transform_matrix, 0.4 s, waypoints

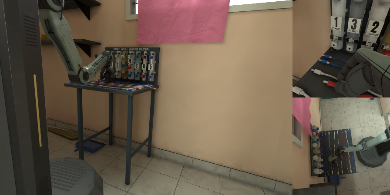R 731 89 759, 7 51 -86, 99 -14 0, 0, tips 20 44 148, 22 68 150, 8 53 89, -13 48 79. Base. Camera -565 -648 887, 95 23 -20, 24 -97 5
matrix: 0.123 0.990 0.072 0.731 0.848 -0.142 0.511 0.089 0.516 -0.002 -0.857 0.759; gripper: 0.000; thumb: 0.020 0.044 0.148; index: 0.022 0.068 0.150; middle: 0.008 0.053 0.089; ring: -0.013 0.048 0.079
base: 0.000 0.000 0.000

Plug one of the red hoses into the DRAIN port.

matrix: 0.114 0.991 0.067 0.732 0.849 -0.132 0.512 0.100 0.516 -0.001 -0.856 0.738; thumb: 0.020 0.046 0.147; index: 0.022 0.065 0.149; middle: 0.008 0.052 0.088
